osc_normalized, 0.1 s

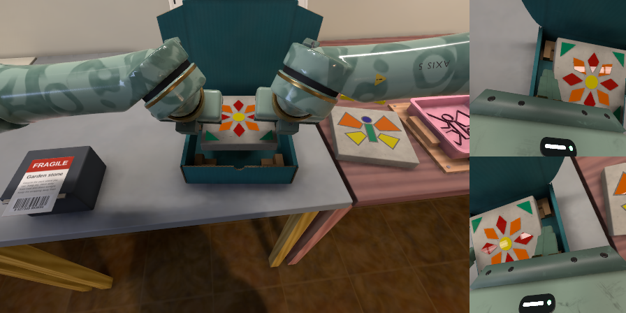R 562 -92 92, 58 -1 -82, -6 -100 -3, 0. L 561 75 92, 58 -3 -82, -6 -100 -1, 0. Base. Head 0 52. Camera 215 0 408, 61 0 -79, 0 -100 0

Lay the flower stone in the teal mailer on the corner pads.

[0.000, 0.000, 0.000, 0.000, -0.003, -0.003, 0.99, 0.000, 0.000, 0.000, 0.000, 0.000, 0.000, 0.99, 0.000, 0.000, 0.000, 0.000, 0.000]
